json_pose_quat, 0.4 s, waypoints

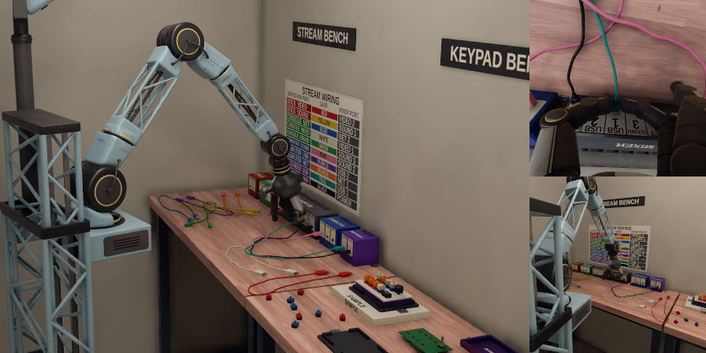R 753 -46 46, 28 -4 -96, 17 99 1, 8, tips 0 -18 159, 30 95 176, 0 13 161, -30 95 176. Base. Camera -899 -2158 818, 57 79 -23, 81 -58 1
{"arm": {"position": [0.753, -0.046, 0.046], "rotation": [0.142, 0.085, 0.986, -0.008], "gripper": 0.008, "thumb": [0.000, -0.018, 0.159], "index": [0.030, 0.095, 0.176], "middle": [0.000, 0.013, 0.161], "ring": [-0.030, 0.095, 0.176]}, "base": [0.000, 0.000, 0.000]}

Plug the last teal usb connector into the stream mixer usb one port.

{"arm": {"position": [0.755, -0.046, 0.047], "rotation": [0.142, 0.086, 0.986, -0.008], "gripper": 0.007, "thumb": [0.000, -0.019, 0.159], "middle": [0.000, 0.014, 0.161]}}
